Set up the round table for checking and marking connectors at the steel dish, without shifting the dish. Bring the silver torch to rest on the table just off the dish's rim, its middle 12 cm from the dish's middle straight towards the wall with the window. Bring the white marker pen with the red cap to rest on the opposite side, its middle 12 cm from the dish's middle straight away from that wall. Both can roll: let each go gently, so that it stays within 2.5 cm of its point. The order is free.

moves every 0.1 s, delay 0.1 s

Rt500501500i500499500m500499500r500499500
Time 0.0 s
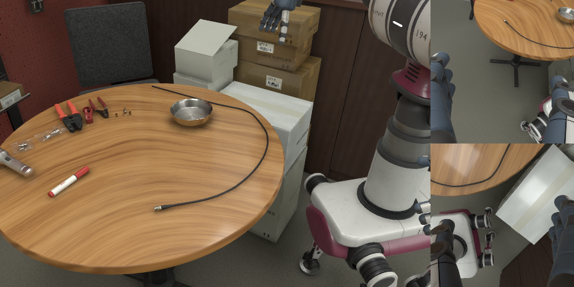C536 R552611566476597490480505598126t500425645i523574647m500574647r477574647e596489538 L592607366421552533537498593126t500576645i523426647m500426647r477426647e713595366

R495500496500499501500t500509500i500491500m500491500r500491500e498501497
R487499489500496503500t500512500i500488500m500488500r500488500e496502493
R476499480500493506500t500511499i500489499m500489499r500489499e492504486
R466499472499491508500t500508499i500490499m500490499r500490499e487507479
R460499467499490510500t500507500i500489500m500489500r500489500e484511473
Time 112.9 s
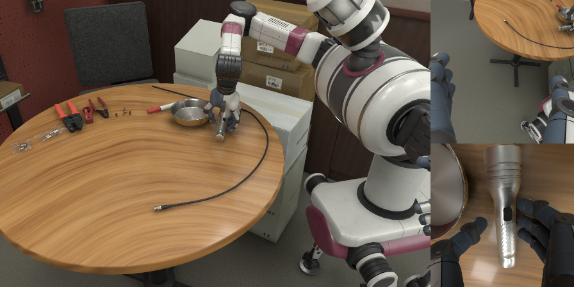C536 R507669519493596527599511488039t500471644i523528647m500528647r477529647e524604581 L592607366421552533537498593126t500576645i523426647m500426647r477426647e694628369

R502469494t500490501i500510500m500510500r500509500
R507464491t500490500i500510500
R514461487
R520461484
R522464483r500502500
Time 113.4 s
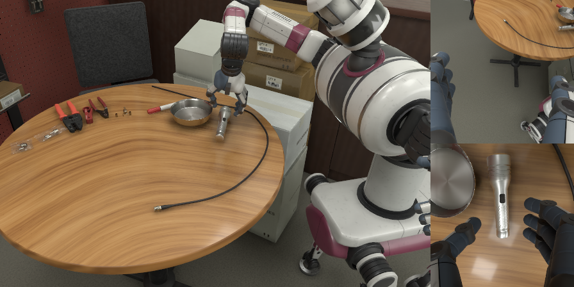C536 R512651514493596527599511488057t500461645i523537647m500537647r477537647e525595578 L592607366421552533537498593126t500576645i523426647m500426647r477426647e694628369

R521468484e499482487
R517475487
R511482491
R506490495
hold
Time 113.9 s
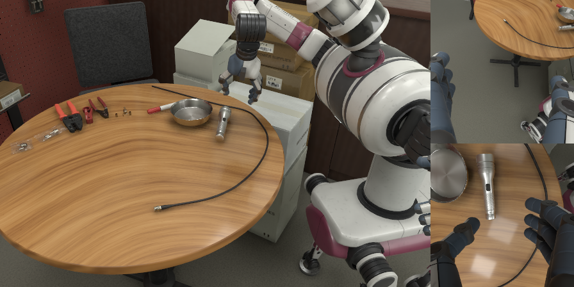C536 R521637507493596527599511488059t500460645i523538647m500537647r477538647e525585571 L592607366421552533537498593126t500576645i523426647m500426647r477426647e694628369

R500500500
hold
hold
hold
hold
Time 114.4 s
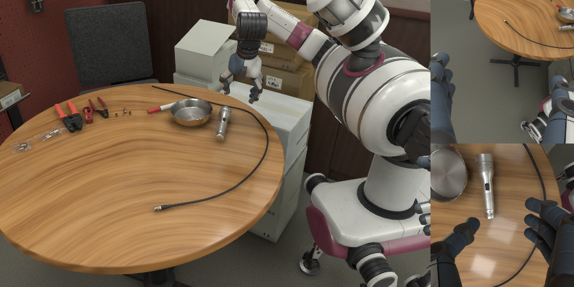C536 R521637507493596527599511488059t500460645i523538647m500537647r477538647e525584571 L592607366421552533537498593126t500576645i523426647m500426647r477426647e694629369

hold
hold
hold
hold
hold
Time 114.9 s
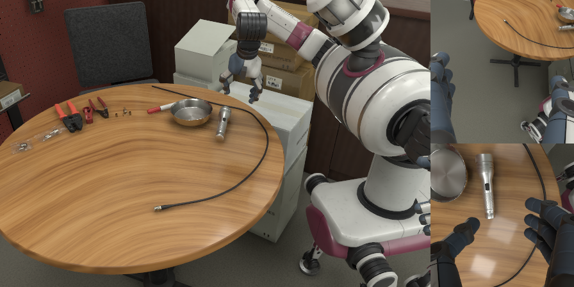C536 R521637507493596527599510488059t500460645i523538647m500537647r477538647e525584571 L592607366421552533537498593126t500576645i523426647m500426647r477426647e694629369

done
